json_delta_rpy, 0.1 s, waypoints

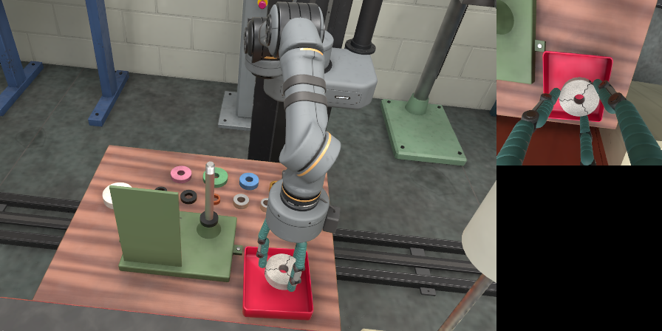R 642 -31 796, 0 0 -100, -78 63 1, 68. Base. Camera 1136 -118 1499, -74 0 -67, -7 99 8

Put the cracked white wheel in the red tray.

{"arm": {"position": {"x": 0.0, "y": 0.0, "z": -12.0}, "rotation": {"roll": 0.0, "pitch": -0.3, "yaw": -0.1}, "grip": 0.47}, "base": {"forward": 0.0, "left": 0.1, "turn_left": 0.0}}
